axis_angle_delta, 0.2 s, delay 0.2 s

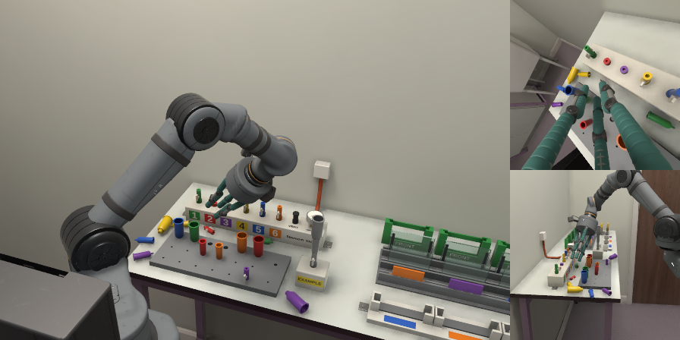R 570 21 921, 22 61 -76, 94 -33 1, 26. Base. Camera -390 -394 1641, 82 27 -50, 32 -95 2

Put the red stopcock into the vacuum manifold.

position: -0.1 -0.5 -3.5; rotation: 0.25 0.52 -0.82 34.6
